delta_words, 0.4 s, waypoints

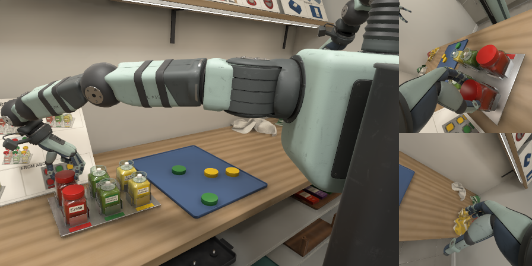R 397 89 908, 0 100 0, -4 0 100, 81, tips 13 -10 103, 18 89 104, 3 90 105, -11 90 102. L -346 393 694, 1 100 0, -97 1 -24, 44, tips 13 -11 104, 21 -68 105, 5 -68 105, -8 -36 47. Base. Camera 485, 2 33 94, 100 -7 0

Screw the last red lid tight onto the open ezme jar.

R near 1 tipaway 0 L down 1 tipaway 0 open 2t500501500i500499500m500499500r500500500 B500500500
